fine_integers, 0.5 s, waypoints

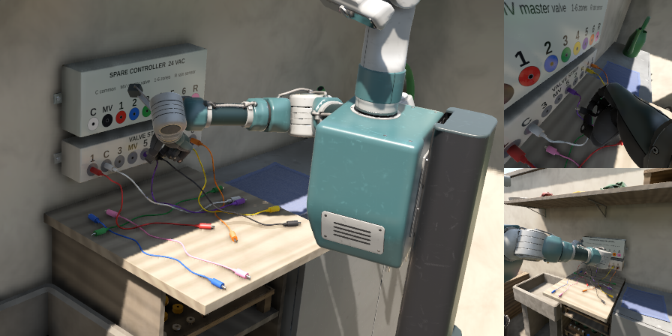R 617 -294 134, 46 -6 -89, -11 -99 1, 0, tips 18 37 105, 18 58 107, 6 46 63, -10 44 56, -22 42 51. Base. Camera -255 1251 864, 35 -86 -38, -91 -41 9
61672,-29369,13450,30181,-1651,7340,42,1759,3660,10540,1832,5847,10738,628,4557,6288,-1013,4354,5619,-2200,4206,5064,0,0,0

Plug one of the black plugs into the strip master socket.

66217,-31826,10219,28085,-3321,6550,0,2023,5367,9496,2228,4144,9641,631,4542,6222,-1022,4362,5623,-2145,4156,5130,-8,3,-4
